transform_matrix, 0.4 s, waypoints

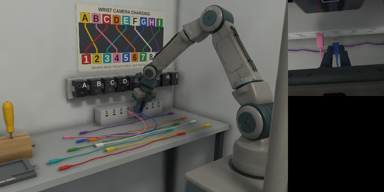R 655 40 63, 43 1 -90, 3 -100 1, 15. Camera -347 766 401, 78 -59 -21, -60 -80 2
matrix: 0.900 0.032 0.434 0.655 0.032 -0.999 0.007 0.040 0.434 0.008 -0.901 0.063; gripper: 0.015

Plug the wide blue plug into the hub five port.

matrix: 0.913 0.020 0.407 0.672 0.016 -1.000 0.013 0.039 0.407 -0.005 -0.913 0.063; gripper: 0.000
